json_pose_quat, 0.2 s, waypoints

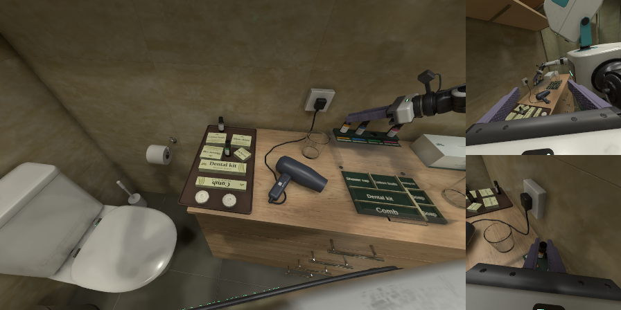R 586 -555 131, 65 43 -63, 55 -84 1, 19. L 249 255 383, 18 -98 -7, -98 -18 -9, 128. Base. Camera 148 -13 490, 66 -11 -74, -17 -99 0
{"right": {"position": [0.586, -0.555, 0.131], "rotation": [0.121, -0.864, -0.260, -0.414], "gripper": 0.019}, "left": {"position": [0.249, 0.255, 0.383], "rotation": [0.412, 0.540, -0.493, 0.544], "gripper": 0.128}, "base": [0.000, 0.000, 0.000]}

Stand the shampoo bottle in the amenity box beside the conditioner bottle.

{"right": {"position": [0.586, -0.555, 0.127], "gripper": 0.016}}
